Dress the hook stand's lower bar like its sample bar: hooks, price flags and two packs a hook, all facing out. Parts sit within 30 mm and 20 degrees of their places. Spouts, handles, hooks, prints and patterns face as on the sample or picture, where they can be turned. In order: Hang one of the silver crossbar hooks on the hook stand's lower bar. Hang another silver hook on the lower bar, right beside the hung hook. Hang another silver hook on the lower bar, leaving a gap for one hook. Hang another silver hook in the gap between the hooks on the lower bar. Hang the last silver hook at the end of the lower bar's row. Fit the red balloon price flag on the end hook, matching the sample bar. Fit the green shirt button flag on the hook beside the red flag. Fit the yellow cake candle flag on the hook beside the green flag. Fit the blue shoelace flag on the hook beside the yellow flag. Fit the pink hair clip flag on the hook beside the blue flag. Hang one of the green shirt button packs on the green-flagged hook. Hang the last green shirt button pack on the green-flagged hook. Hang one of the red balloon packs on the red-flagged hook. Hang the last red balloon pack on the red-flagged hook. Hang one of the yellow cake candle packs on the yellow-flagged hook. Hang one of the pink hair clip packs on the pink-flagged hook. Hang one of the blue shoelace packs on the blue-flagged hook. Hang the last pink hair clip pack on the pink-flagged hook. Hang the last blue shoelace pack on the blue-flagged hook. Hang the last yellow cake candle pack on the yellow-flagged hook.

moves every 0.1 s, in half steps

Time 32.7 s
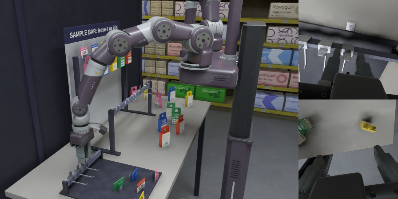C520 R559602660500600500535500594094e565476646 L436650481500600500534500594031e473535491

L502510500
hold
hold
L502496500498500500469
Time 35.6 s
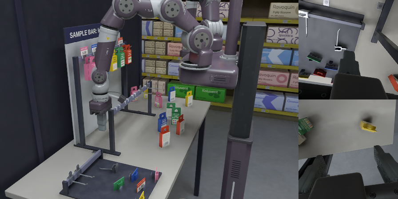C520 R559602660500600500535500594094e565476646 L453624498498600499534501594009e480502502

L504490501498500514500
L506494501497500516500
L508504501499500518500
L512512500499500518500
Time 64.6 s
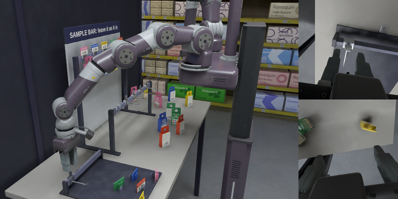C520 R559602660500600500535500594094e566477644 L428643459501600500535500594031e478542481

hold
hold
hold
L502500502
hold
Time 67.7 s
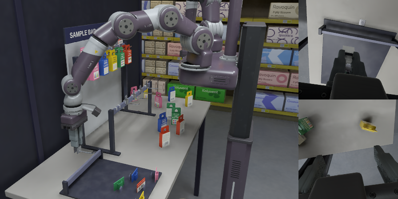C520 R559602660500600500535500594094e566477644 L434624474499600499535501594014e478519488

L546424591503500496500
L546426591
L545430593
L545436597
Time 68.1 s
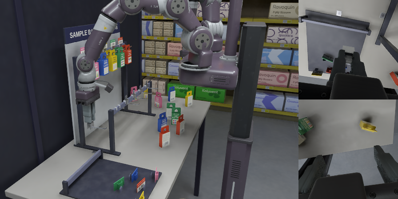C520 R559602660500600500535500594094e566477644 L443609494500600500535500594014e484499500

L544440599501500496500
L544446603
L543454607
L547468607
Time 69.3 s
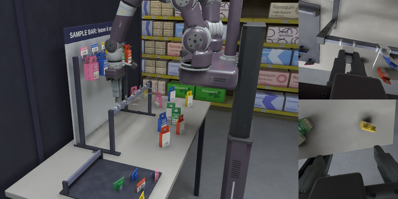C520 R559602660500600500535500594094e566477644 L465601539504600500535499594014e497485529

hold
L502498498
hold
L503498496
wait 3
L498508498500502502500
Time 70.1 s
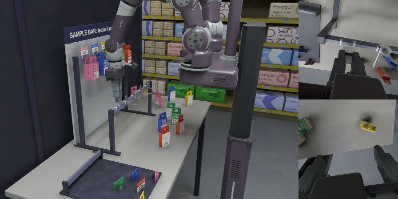C520 R559602660500600500535500594094e566477644 L465601539504600500535499594014e497485529

L496518497499502504500
L498524498
L500524498
L500526498502500502500
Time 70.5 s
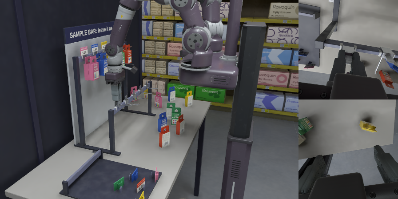C520 R559602660500600500535500594094e566477644 L464606539502600499536500593014e494488529

L502526498
L502522498
L502518498
L502510498
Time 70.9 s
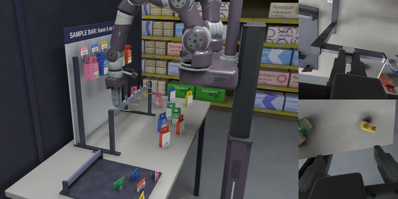C520 R559602660500600500535500594094e566477644 L464612539501600500536500593014e492492530

hold
hold
L502500498500500500514
hold
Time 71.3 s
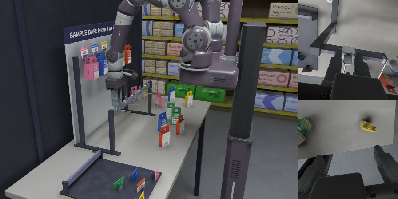C520 R559602660500600500535500594094e566477644 L464612539501600500536500593028e492492530

hold
hold
L500490498
L500476498
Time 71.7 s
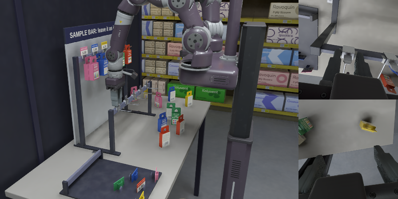C520 R559602660500600500535500594094e566477644 L464611539501600500536500593028e492492530

L503464494500502500500
L502456486500506500500
L505452468500516500500
L507450446500532500500
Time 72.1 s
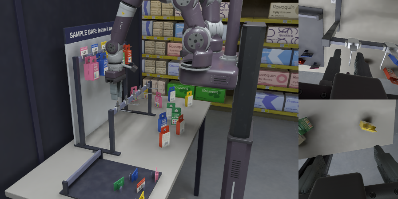C520 R560602660500600500535500594094e566477644 L465601534501600500544500590028e497485527

L515466425500542500500
L523496409500548500500
L531530400500548500540
L537558401500544500500
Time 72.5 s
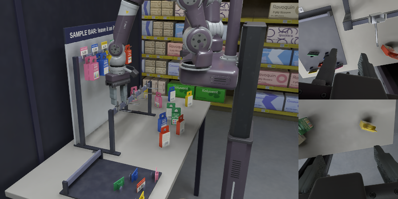C520 R560602660500600500535500594094e566477644 L469603515500600501572499569057e499482516

L538572405500536500500
L538576407500526502500
L540578407498514502500
L542580408498502502500
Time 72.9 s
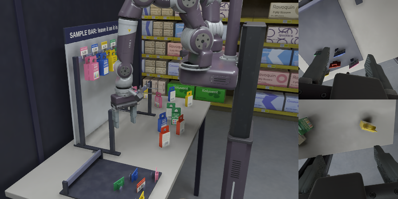C520 R559602660500600500535500594094e566477644 L477620495500600501582499557068e494493500

Re500500502 L541580410498488500500e499574421
L543580412498478500500
L543582412498470502500
L543582414500466502500
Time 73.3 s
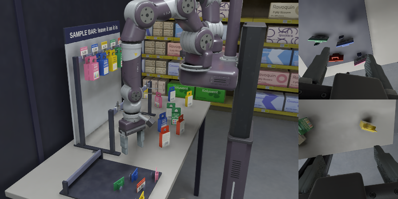C520 R559602660500600500535500594094e566477644 L486638476500600500571500570068e494509482

L538578417500466502500
L533570424500468502500
L526556440500476502500
L519536461498484502500
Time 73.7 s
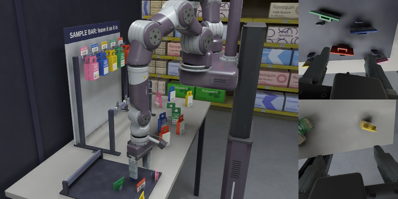C520 R560601660500600500535500594094e566477645 L493652461500600500556500583068e498524467

L510518477498490500500
L502506490
Re500500502 Le531510532
hold
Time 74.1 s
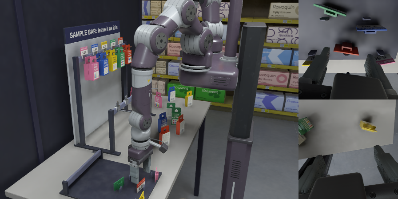C520 R559602660500600500535500594094e566477645 L493653459500600500553500585068e503528468

hold
L504500503
hold
hold
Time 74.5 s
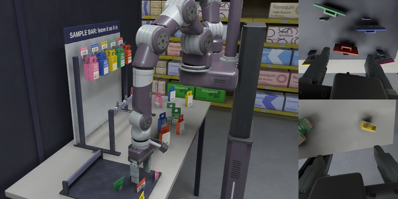C520 R560602660500600500535500594094e566477645 L494653459500600500553500585068e504528469

hold
L500500502
hold
hold
hold
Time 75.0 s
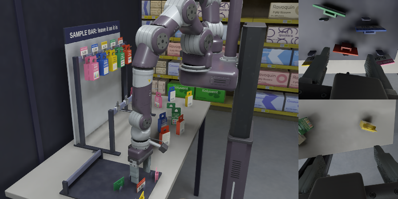C520 R560602660500600500535500594094e566477645 L493654459500600500553500585068e504528469

L503510496
L503522494502500502492
L503526496
L502524498
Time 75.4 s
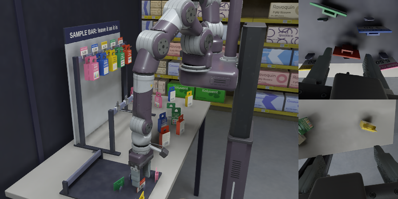C520 R560602660500600500535500594094e566477645 L494658459500600501553500585060e504532468

L500514498
L500504500
hold
L502498502500500500460
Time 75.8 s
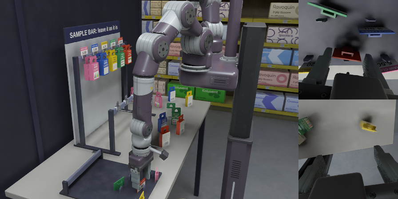C520 R560602660500600500535500594094e566477645 L494660458499600500553500585060e504534468

L500498500500500500460
L500500500500500500460
L502500500500500500490
L502500500500500500490
L502500500500500500490
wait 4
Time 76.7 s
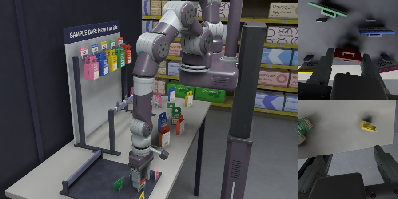C520 R560602660500600500535500594094e566477645 L494660458499600500553500585053e504534468

L500484500
L500466500
L492446501
L479432505
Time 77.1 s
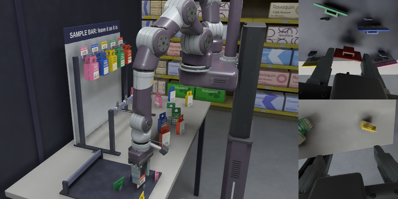C520 R560602660500600500535500594094e566477645 L493653458499600500553500585053e504528469

L455420513
L436412522
L429408537500502498500
L433408550
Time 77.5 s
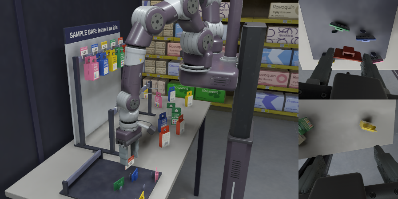C520 R560602660500600500535500594094e566477645 L481635463500600500553501585053e500512477

L444412568
L456416584
L471426599502500502500
L484438609
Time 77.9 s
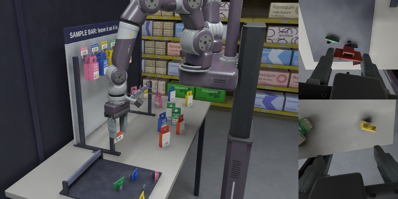C520 R559602660500600500535500594094e566477645 L471617481499600499554501584053e499497493

L499450617
L508458621502498500500
L516466622
L522472623504498501500
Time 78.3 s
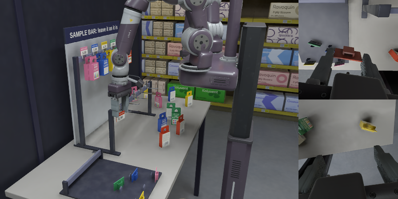C520 R560602660500600500535500594094e566477645 L472608506498600498553502585053e502488510

L524474624
L526474624504498499500
L524474624504498499500
L524474624504498501500
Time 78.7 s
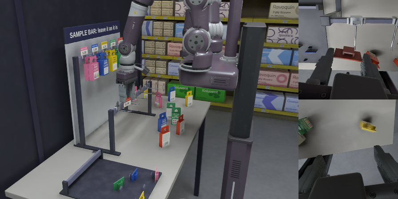C520 R560602660500600500535500594094e566477645 L477602533498600499551502586053e508483525

L524474624504498501500
L524474624504498499500
L524474624504496499500
L526476624
